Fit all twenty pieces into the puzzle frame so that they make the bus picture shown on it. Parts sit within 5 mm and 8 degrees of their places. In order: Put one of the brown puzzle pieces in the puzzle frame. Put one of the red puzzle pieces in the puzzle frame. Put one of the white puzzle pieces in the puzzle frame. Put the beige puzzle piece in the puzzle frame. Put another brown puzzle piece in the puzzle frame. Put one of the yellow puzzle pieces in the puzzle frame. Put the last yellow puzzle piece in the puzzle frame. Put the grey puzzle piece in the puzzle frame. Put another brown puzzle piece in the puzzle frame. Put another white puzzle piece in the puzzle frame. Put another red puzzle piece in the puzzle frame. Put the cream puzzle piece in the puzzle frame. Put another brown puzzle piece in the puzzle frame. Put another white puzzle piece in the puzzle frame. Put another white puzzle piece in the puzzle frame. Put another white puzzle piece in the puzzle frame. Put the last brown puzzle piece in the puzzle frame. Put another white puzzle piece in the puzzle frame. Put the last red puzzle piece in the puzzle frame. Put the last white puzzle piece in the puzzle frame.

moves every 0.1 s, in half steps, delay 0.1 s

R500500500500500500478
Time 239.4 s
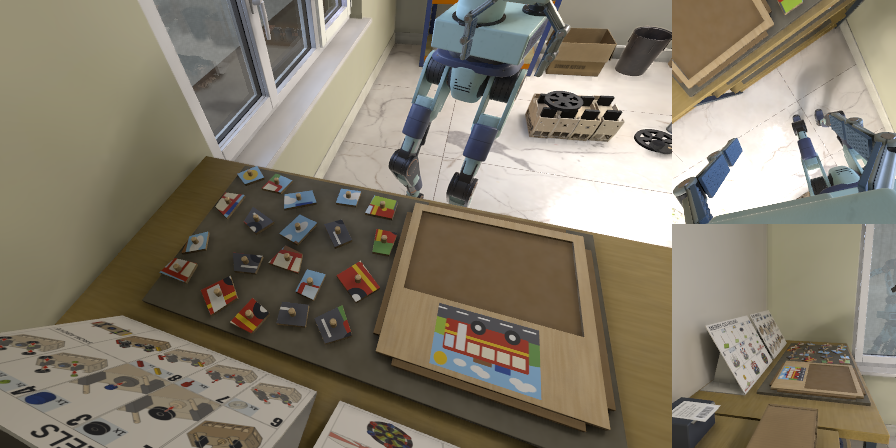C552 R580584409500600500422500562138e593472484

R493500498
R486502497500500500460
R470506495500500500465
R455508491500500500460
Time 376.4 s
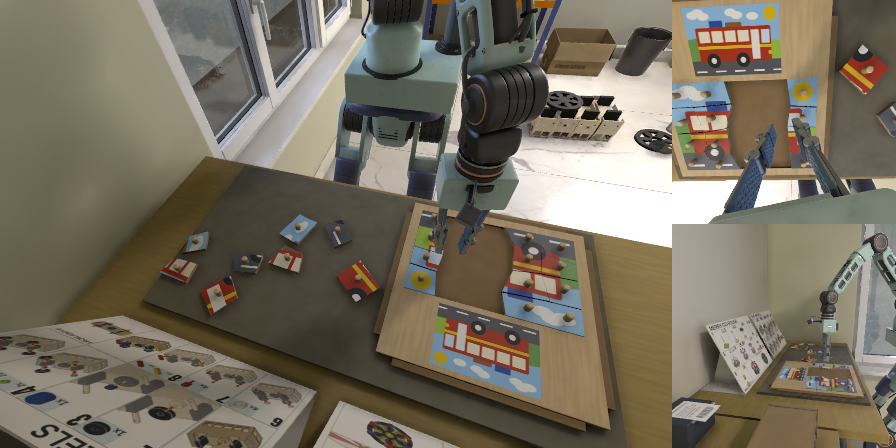C552 R538622329501600499400501507031e526488390

R405500541501464502500
R406500541500466500500
R408502540500466500500
R408500540501464502500
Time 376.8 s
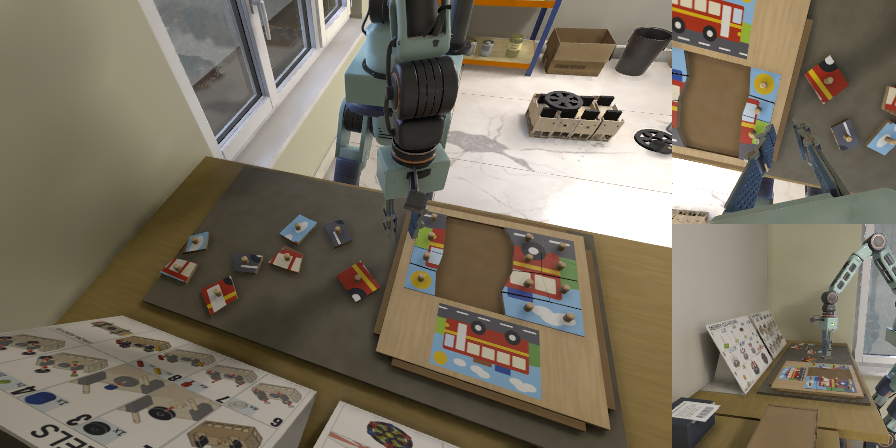C552 R517622338501600499402501480031e514485396

R413500540501464502500
R417502535501466502500
R428506530501466502500
R443510525500466500500
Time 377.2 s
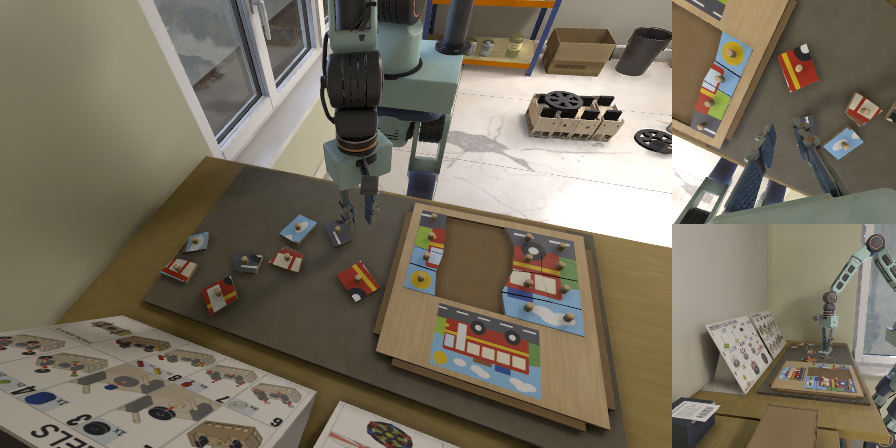C552 R497623348501600499413500451031e504484402

R460512519500472500500
R475512512501482502500
R489510505501492502500
R496506500
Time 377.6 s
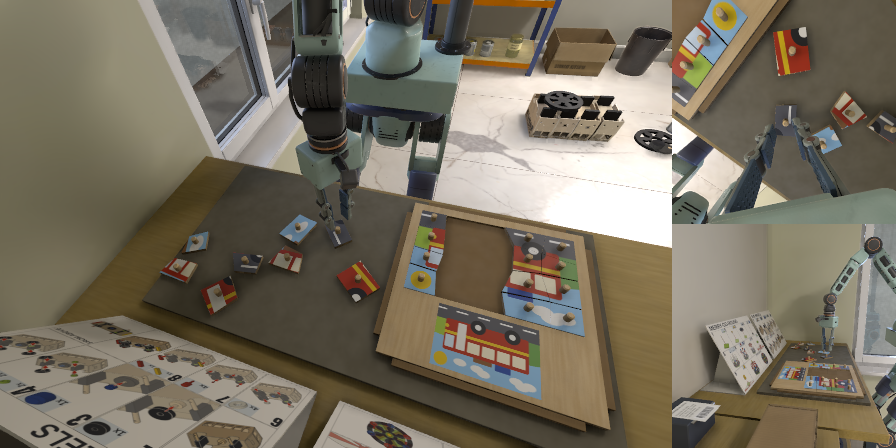C552 R491625350501600499421500439031e499486403

hold
hold
R500500500
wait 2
R500514500
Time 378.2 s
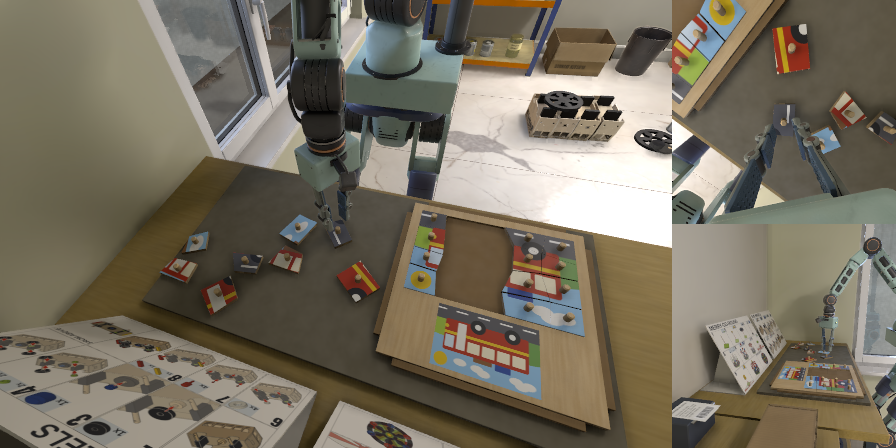C552 R490626350500600500421500439031e499486403

R500526500
R500532500
R500530500
R500522500
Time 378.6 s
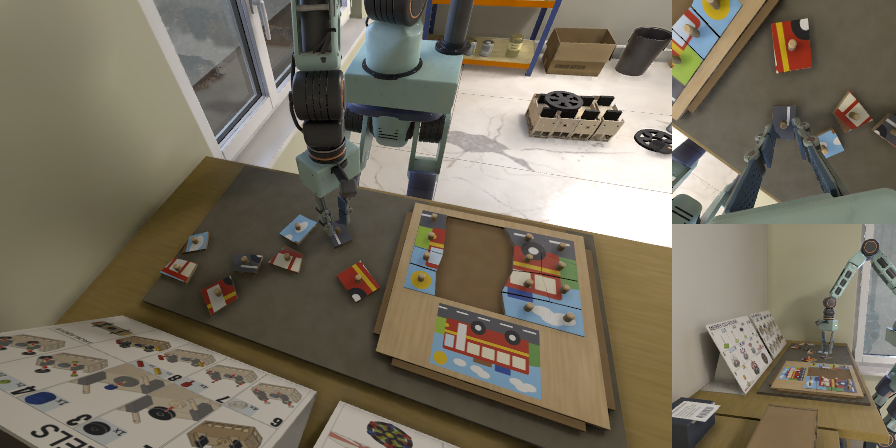C552 R490631350500600500421500439031e497489399

R500512500
R500504500
hold
hold
